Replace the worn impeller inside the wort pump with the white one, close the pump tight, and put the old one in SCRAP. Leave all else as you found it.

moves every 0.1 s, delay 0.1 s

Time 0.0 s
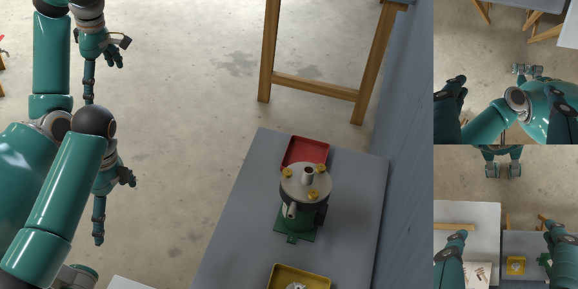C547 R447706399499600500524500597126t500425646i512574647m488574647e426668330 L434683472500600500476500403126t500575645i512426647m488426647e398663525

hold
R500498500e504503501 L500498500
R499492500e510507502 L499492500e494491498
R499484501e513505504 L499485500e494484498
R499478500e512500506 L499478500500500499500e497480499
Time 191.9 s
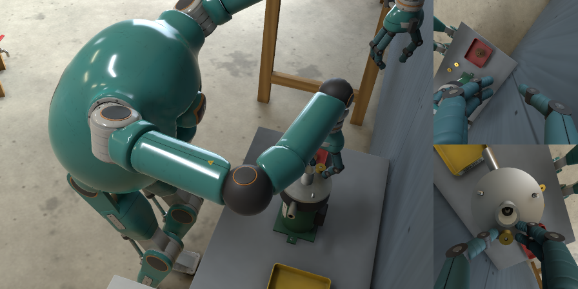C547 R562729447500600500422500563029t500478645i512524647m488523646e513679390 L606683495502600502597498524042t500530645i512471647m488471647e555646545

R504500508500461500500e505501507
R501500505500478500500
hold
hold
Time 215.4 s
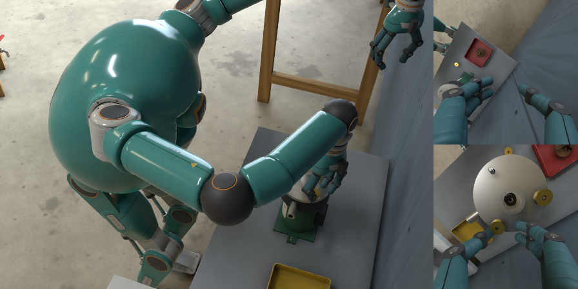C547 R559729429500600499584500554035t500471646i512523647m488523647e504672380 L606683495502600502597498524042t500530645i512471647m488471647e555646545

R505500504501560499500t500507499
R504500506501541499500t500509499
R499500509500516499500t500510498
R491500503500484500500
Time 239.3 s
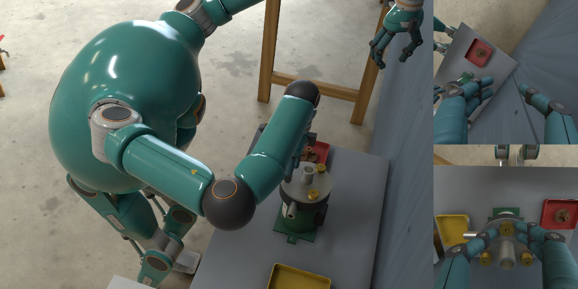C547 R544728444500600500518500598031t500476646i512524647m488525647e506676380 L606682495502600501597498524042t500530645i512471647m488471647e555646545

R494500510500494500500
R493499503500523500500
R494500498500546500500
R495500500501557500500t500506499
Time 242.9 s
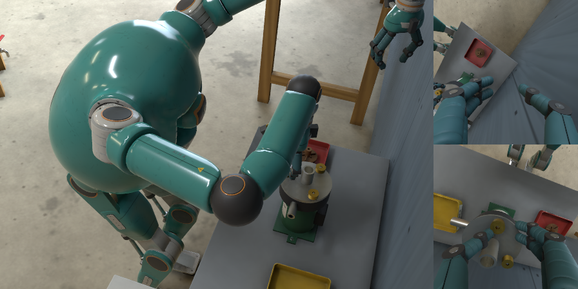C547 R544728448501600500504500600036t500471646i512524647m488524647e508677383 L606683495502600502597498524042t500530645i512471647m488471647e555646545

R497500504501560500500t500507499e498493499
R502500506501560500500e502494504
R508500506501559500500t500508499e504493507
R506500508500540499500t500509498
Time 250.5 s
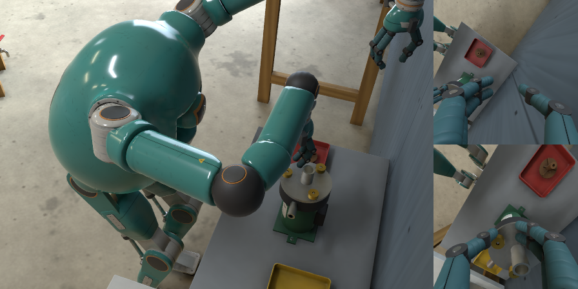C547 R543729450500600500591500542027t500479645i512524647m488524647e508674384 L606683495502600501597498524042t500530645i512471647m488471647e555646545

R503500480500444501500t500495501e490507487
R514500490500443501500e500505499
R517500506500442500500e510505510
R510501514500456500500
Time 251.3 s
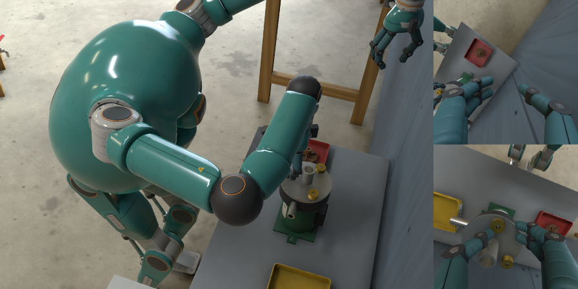C547 R544729448500600500501500600036t500471646i512524647m488524647e508678383 L606683495502600502597498524042t500530645i512471647m488471647e555646545

R497500503501560499500t500507499e498491500
R502500505501560499500t500508499
R508500506501560500500t500509498
R507500508501545500500
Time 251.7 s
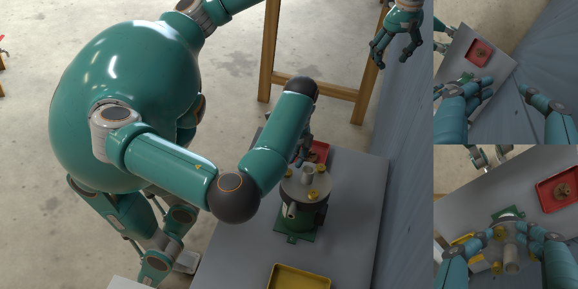C547 R543729448500600500575500567036t500471646i512524647m488524647e507675383 L606683495502600502597498524042t500530645i512471647m488471647e555646545

R501500510500521499500t500510498
R493500507500494499500t500510498
R486501501500470500500e496500495
R485502494500457500500t500498500e493501492
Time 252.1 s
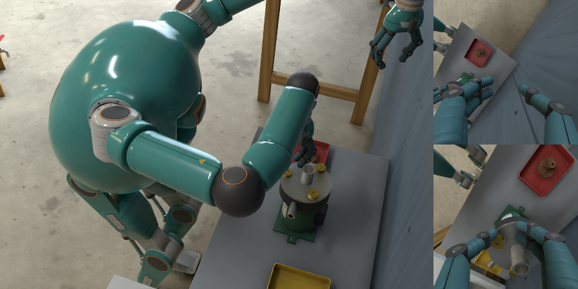C547 R543729451500600500592500539028t500479645i512524647m488524647e509674385 L606683495502600501597498524042t500530645i512471647m488471647e555646545

R488501490500453500500t500495501
R493500488500453501500t500495501
R498500488500453501500
R503500489500453500500
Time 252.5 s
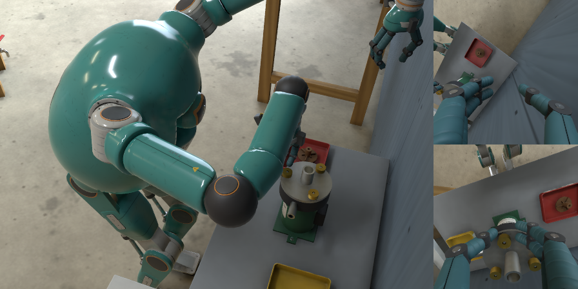C547 R538729447500600500548500588030t500477645i512524647m488524647e506676380 L606683495502600501597498524042t500530645i512471647m488471647e555646545

R506500492499452500500t500499500
R508500496499453500500
R509500501499452500500e505502505
R507500503500465500500
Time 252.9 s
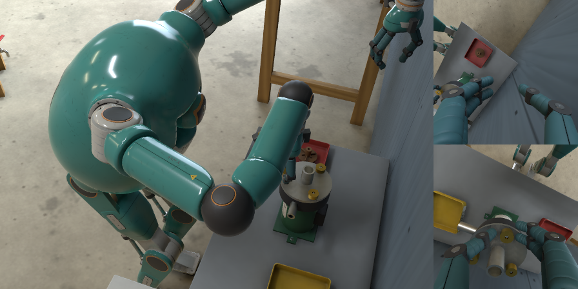C547 R540729444500600500479500598031t500476645i512524647m488524647e505679379 L606683495502600501597498524042t500530645i512471647m488471647e555646545

R503500502500484500500
hold
hold
R500500499t500505500i500495500m500495500
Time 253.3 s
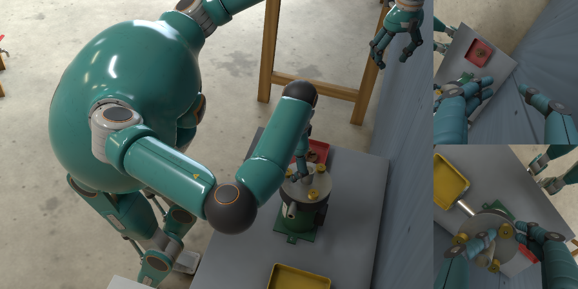C547 R542729444500600500450500586031t500475645i512524647m488524647e506679380 L606683495502600501597498524042t500530645i512471647m488471647e555646545

hold
Rt500505500i500494500m500495500
Rt500505500i500494500m500495500
Rt500505500i500494500m500495500
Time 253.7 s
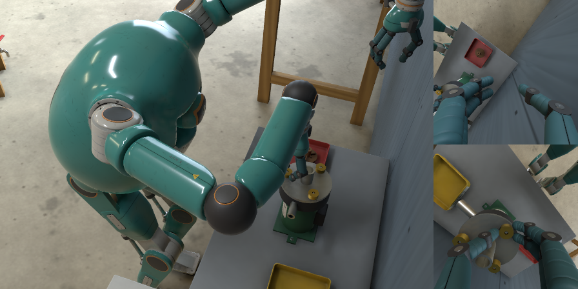C547 R542729444500600500450500587021t500480645i512519647m488519647e506679380 L606683495502600501597498524042t500530645i512471647m488471647e555646545

Rt500499500i500494500m500495500
Rt500501500i500499500m500499500
R500500500500501500500t500515494i500490496m500490496
R500500499500510500500t500528486i500480490m500480491
R500500499500520500500t500535478i500473485m500473486
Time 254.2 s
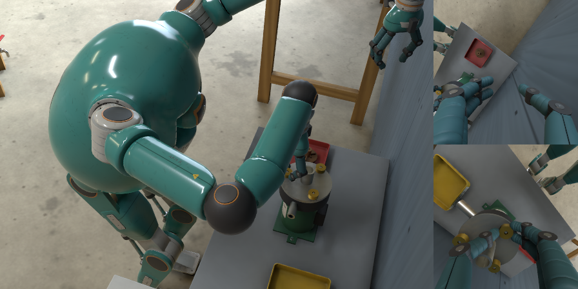C547 R542729444500600500450500587016t500482646i512515647m488516647e506679380 L606683495502600501597498524042t500530645i512471647m488471647e555646545

R500500500500524500500t500533480
R500499500500525500500i500473486
R500499500500525500500m500474487
R500499500500524500500
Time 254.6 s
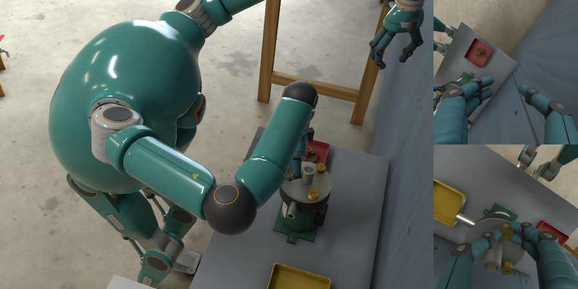C547 R542729444500600500482500598012t500485644i512514646m488514646e505679379 L606683495502600501597498524042t500530645i512471647m488471647e555646545

R499499500500524500500e498494499
R499499500500525500500
R500499499500525500500
R500499499500525500500
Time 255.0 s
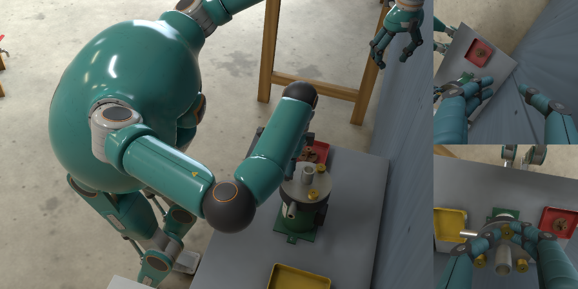C547 R542729444500600500519500598012t500485644i512514646m488514646e505677379 L606682495502600501597498524042t500530645i512471647m488471647e555646545

R499499499500525499500
R499499499500525499500
R499499499500525500500
R499499499499524500500
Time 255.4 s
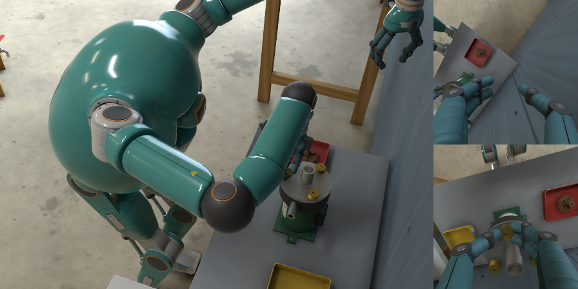C547 R542729444500600501554499584012t500485644i512514646m488514646e505677379 L606683495502600501597498524042t500530645i512471647m488471647e555646545

R499499499499524500500e499494500
R499499499500523500500
R499499499500515500500
hold
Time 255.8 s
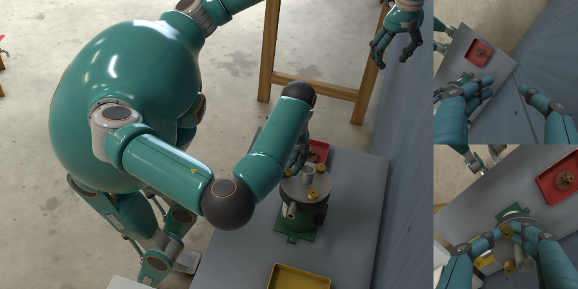C547 R541729444500600500580499560012t500485644i512514646m488514646e504675379 L606683495502600501597498524042t500530645i512471647m488471647e555646545

hold
Rt500525487i500479491m500480491
R500499498500500501500t500509497i500493498m500493498
Rt500499500i500501500m500501500
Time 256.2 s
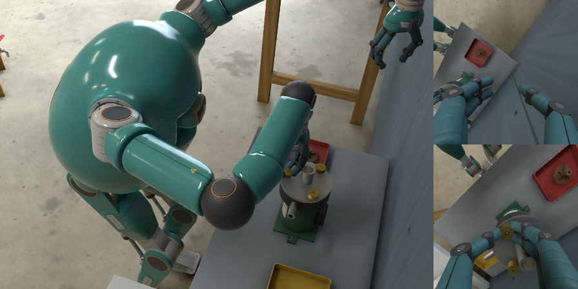C547 R541729444500600500583499556012t500485644i512514646m488515646e504675379 L606683495502600501597498524042t500530645i512471647m488471647e555646545

Rt500498500i500502500m500502500
Rt500497499i500502499m500502499
R500500499500496500500t500496499i500503499m500503499
R500500499500479500500t500495501i500506500m500505500
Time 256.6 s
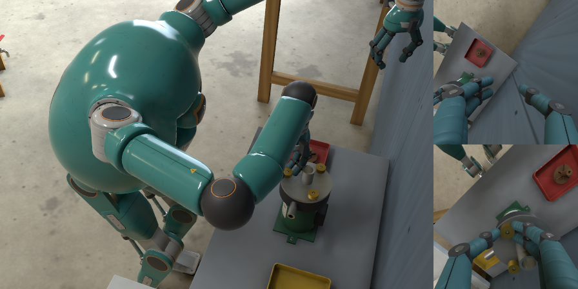C547 R541729444500600500583500556019t500482644i512518647m488518646e504675379 L606683495502600501597498524042t500530645i512471647m488471647e555646545

R500500500499460500500t500496501i500506500
R501500501499451500500i500504500e502503501
R501500501500450500500i500501500
R501500500500451500500t500499500
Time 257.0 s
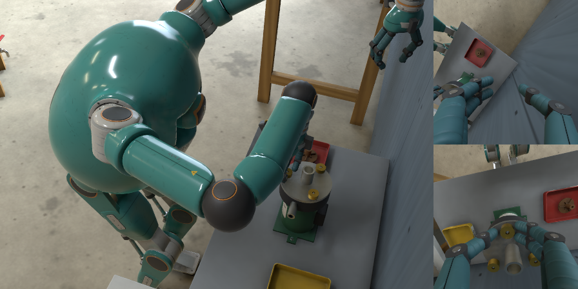C547 R542729444500600500538500593028t500477645i512523646m488522646e505677379 L606683495502600502597498524042t500530645i512471647m488471647e555646545

R501500501500450500500i500499500
R501500501499450501500
R500500501499453500500e502502502
R500500501500471500500
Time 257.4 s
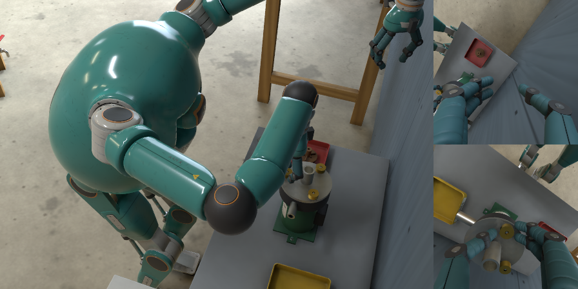C547 R542729444500600500465500594029t500477645i512523646m488522646e506680380 L606683495502600501597498524042t500530645i512471647m488471647e555646545

R500500500
hold
R500500500500500500500
hold
Rt500503500i500496500m500496500
Rt500504500i500495500
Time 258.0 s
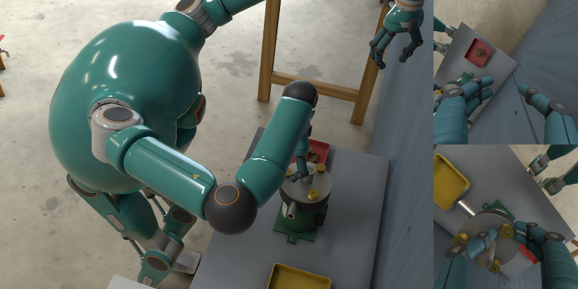C547 R542729444500600500449500586029t500477645i512522646m488522646e506680380 L606683495502600501597498524042t500530645i512471647m488471647e555646545

Rm500496500
Rt500504500i500495500m500496500
Rt500504500i500495500m500496500
Rt500504500i500495500m500496500
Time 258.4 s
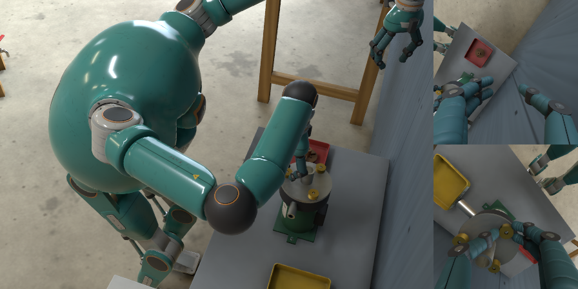C547 R542729444500600500450500586019t500481645i512517647m488517646e506680380 L606683495502600501597498524042t500530645i512471647m488471647e555646545

Rt500499500i500498500m500495500
Rt500506498i500495498m500496499
R500501500500502500500t500520491i500485493m500486494
R500501499500510500500t500531483i500476489m500478489
R500500499500519500500t500525488i500481492m500482492
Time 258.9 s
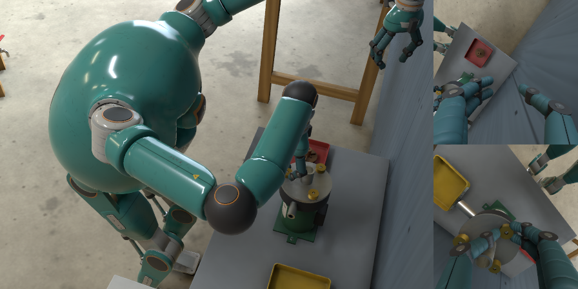C547 R542729444500600500452500588013t500484645i512514646m488514646e506680380 L606683495502600501597498524042t500530645i512471647m488471647e555646545

R500499500500524500500
R500499500500525500500
R499500500500525500500
R499500500500525500500e498494499
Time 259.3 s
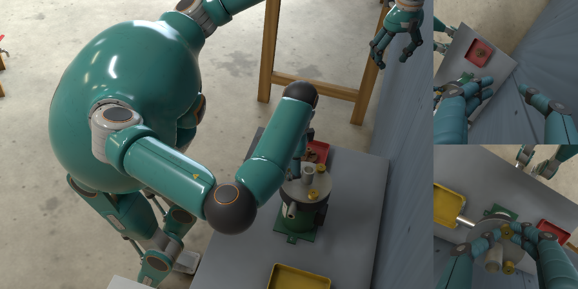C547 R542729444500600500486500599012t500484644i512514646m488514646e506679380 L606683495502600501597498524042t500530645i512471647m488471647e555646545

R499499499500525500500
R499499499500525499500
R499500499500525499500t500524487i500479491m500480491
R500499499500524500500t500527485i500477489m500478489
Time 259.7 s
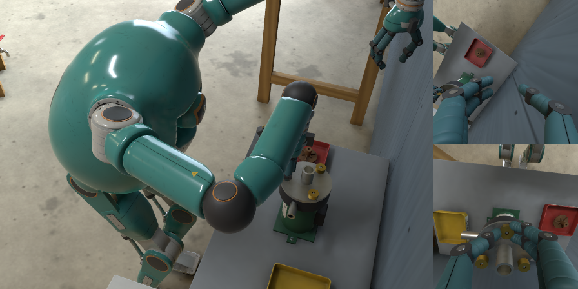C547 R542729444500600500523500597012t500485644i512514646m488514646e505677379 L606683495502600501597498524042t500530645i512471647m488471647e555646545

R499499499500524500500t500530482i500474487m500475487
R499499499500525500500t500532481i500473487m500474487
R499499499500525500500t500531481i500473486
R499499499500525500500
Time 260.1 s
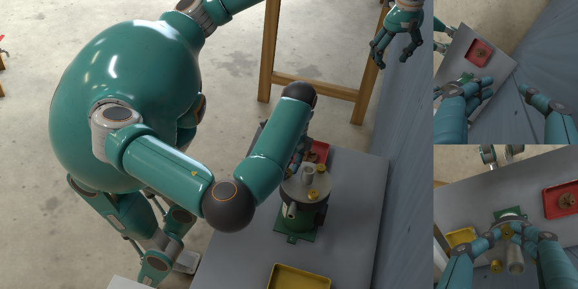C547 R542729444500600501557499582012t500485644i512514646m488514646e505677379 L606683495502600501597498524042t500530645i512471647m488471647e555646545

R499499499500525500500e499493501
R499499499500523500500
R499499499499514500500
R500499499499505500500
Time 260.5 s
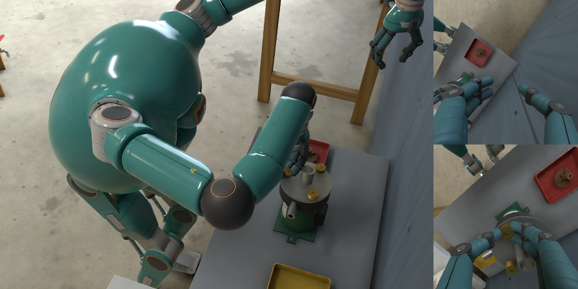C547 R541729444500600501581499558012t500485644i512514646m488514646e504675379 L606683495502600501597498524042t500530645i512471647m488471647e555646545

hold
R500499499500500500500
Rt500524488i500479491m500480491
Rt500509497i500493498m500493498
Rt500499500i500501500m500501500
Rt500498500i500502500m500502500
Rt500497499i500503499m500503499
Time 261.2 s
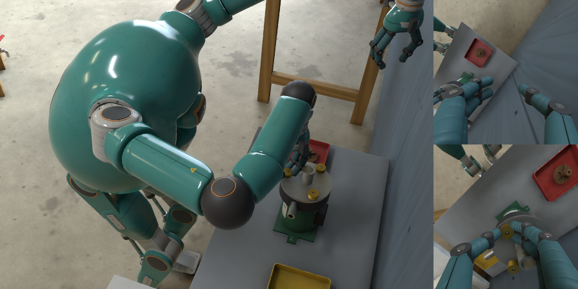C547 R541729444501600500583499556015t500484645i512515647m488516647e504675379 L606683495502600501597498524042t500530645i512471647m488471647e555646545

Rt500497499i500503499m500503499
R500500499500497500500t500495500i500506500m500505500
R500500499500480501500t500496501i500506500
R500500500500460501500t500497501
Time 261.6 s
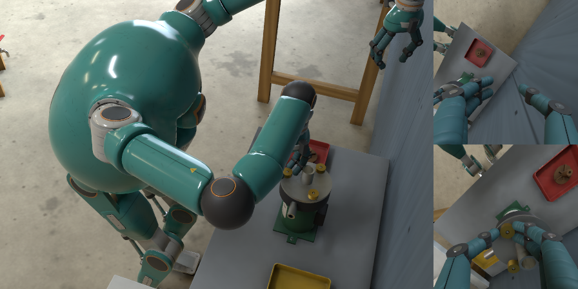C547 R541729444500600500582500558023t500480644i512520646m488519646e504675379 L606683495502600501597498524042t500530645i512471647m488471647e555646545

R501500501500451500500t500498501i500501500
R501500501500450500500
R501501501499450500500e502504501
R501500501499450500500
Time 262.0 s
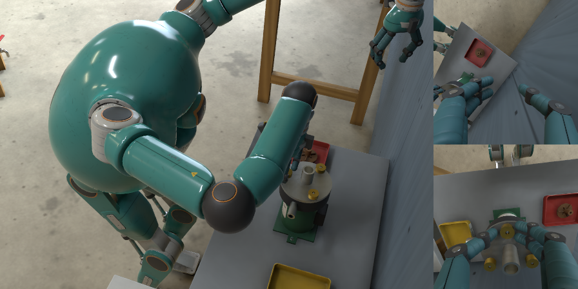C547 R542729444500600500529500596029t500477645i512523646m488522646e505678379 L606683495502600501597498524042t500530645i512471647m488471647e555646545

R501499501500451500500
R501500501500453500500
R500501500500471500500
R500500500500489500500
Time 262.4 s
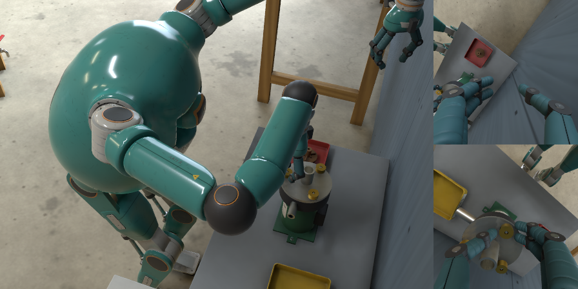C547 R542729444500600500458500591029t500477645i512523646m488522646e506680380 L606683495502600501597498524042t500530645i512471647m488471647e555646545

hold
hold
Rt500504500i500497500m500496500
Ri500496500
Rt500505500i500496500m500495500
